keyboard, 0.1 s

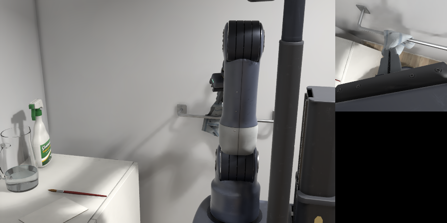R 185 456 1493, -17 81 56, 96 1 28, 2. Camera 1554, 0 32 95, 100 1 0

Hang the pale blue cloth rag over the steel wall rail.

> a2 f15 s10 k1 x1
